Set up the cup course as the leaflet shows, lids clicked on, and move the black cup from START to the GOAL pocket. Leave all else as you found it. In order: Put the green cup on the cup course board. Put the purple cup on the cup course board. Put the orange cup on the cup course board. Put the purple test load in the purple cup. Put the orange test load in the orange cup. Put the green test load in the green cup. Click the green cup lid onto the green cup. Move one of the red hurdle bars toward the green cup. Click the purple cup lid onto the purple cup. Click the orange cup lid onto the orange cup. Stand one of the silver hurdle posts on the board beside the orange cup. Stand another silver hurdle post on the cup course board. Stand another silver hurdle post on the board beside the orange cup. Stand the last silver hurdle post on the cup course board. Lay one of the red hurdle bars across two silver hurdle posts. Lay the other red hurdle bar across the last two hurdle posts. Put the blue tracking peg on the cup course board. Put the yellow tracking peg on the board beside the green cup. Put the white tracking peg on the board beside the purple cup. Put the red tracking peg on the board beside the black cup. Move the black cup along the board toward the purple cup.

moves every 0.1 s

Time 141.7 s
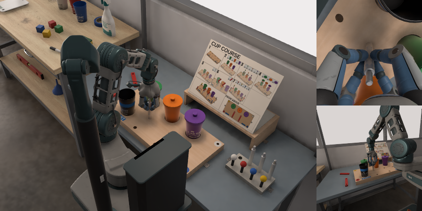C543 R490785559500600500574500567012t500484656i516500656m500515657r484500657e458677510

R500506500
R500505500
R500503500
hold
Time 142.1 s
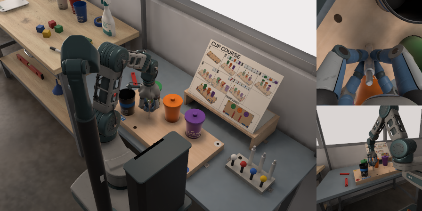C543 R490787559500600500574500567012t500484656i516500656m500515657r484500657e458677512

hold
Rt500510495i485501492m500482489r515501491
Rt500504498i494500497m500492496r507500497
Rt500499500i501500500m500501500r499500500
Rt500497500i503500500m500503500r497500500
Rt500495500i504500500m500504500r495500500
Ri504500500m500504500
Rr497500500
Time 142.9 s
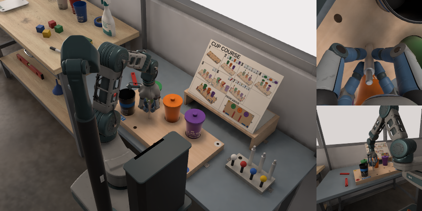C543 R490787559500600500574500567021t500479657i520500657m500520657r480500657e458677511

Rt500498500i502500500m500503500r497500500
Ri502500500
Rt500498501i502500501
Rr499500501
Rm500501501
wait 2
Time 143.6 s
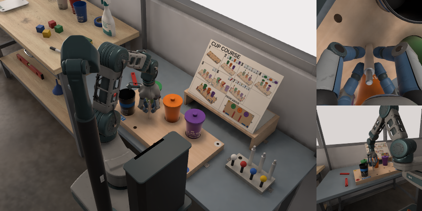C543 R490787559500600500574500567028t500476658i524500658m500523658r477500658e458677511

R500489500
R500475500t500498500i502500500m500502500r498500500
R500460500
R502452498500501501500
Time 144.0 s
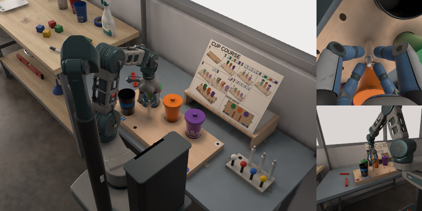C543 R490774559501600500574499567031t500475658i525500658m500525658r475500658e455675507

R509451495500502501500
R517457490499503500500
R527467484499505500500
R536478478499507500500
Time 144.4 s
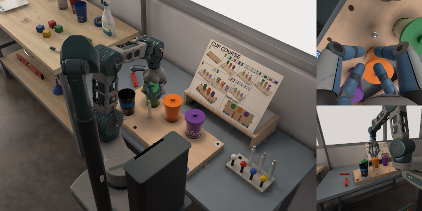C543 R498758554500600500578499563032t500474658i525500658m500525658r475500658e454673500

R544489473500509500500
R547497472500509500500
R548502471499509501500
R548505471499510500500
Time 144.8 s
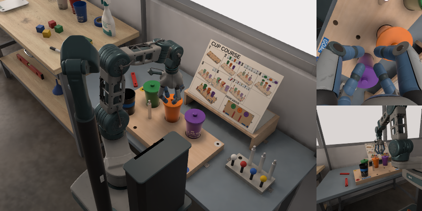C543 R518757542499600500586500552032t500474658i525500658m500525658r475500658e461673500

R548506471500510500500
R547506472500509499500
R548506472500509499500
R548506472500509500500
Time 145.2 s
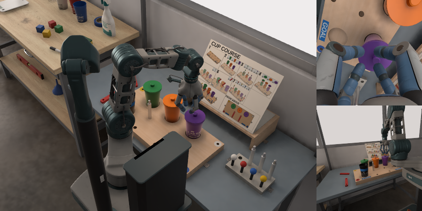C543 R538759529500600500592500540032t500474658i525500658m500525658r475500658e473674501

R548506471500509500500
R547506471499509499500
R547506471499510499500
R547506472500510499500
